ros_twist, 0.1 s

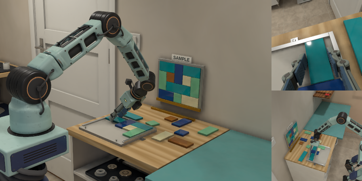R 594 163 38, 2 67 -74, 100 -2 0, 48. Base. Camera -573 -982 640, 72 63 -28, 66 -75 2

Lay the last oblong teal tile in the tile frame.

twist: {linear: {x: 0.000, y: 0.000, z: 0.000}, angular: {x: 0.01, y: -0.03, z: 0.01}}
gripper: {position: 0.058}
cmd_vel: {linear: {x: 0.000, y: 0.000}, angular: {z: 0.00}}
